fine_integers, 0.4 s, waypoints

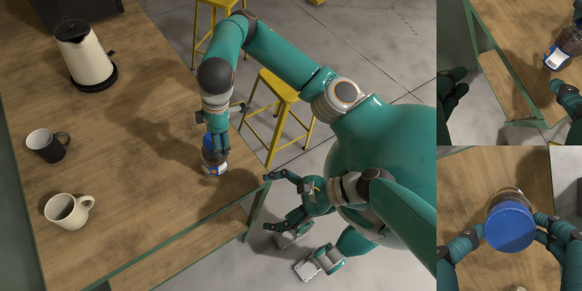R 399 -322 184, 0 -2 -100, 21 98 -2, 57, tips 0 -38 146, 12 36 147, -12 37 146. L 364 -115 151, 62 -48 -62, -52 -84 12, 104, tips 0 61 145, 12 -60 146, -12 -60 146. Camera 597 18 792, -27 -45 -85, -86 51 1
39930,-32175,18367,3353,31224,-376,5705,0,-3769,14558,1151,3611,14659,-1152,3682,14630,36355,-11484,15135,24782,-6273,11303,10410,0,6112,14523,1151,-5994,14643,-1151,-6022,14613

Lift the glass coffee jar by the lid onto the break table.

39869,-32086,17777,3361,31223,-381,4192,0,-1632,14116,1151,2077,14402,-1152,1865,14298,36339,-11470,15134,24779,-6272,11307,10407,0,6102,14528,1152,-6042,14709,-1152,-6028,14606
